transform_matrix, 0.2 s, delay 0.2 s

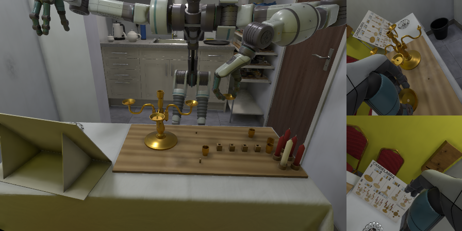R 604 -509 487, 0 0 -100, 100 0 0, 119, tips 21 -14 152, 30 130 154, 6 130 155. L 565 196 243, -4 15 -99, -32 93 15, 33, tips 21 -29 153, 34 -83 154, 9 -82 153. Base. Camera 1419 96 565, -88 -14 -46, -16 99 1
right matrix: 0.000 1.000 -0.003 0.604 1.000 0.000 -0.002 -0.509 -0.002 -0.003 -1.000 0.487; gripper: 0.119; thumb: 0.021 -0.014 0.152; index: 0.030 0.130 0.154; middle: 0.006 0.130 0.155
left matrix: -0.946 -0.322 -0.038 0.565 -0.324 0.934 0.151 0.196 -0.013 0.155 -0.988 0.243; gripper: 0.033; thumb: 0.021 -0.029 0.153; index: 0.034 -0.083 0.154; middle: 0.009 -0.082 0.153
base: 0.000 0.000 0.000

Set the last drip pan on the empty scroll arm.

right matrix: -0.001 1.000 -0.002 0.604 1.000 0.001 0.000 -0.509 0.000 -0.002 -1.000 0.486
left matrix: -0.899 -0.433 -0.055 0.546 -0.437 0.887 0.153 0.077 -0.018 0.162 -0.987 0.271; gripper: 0.018; thumb: 0.024 -0.058 0.144; index: 0.032 -0.071 0.151; middle: 0.008 -0.072 0.150
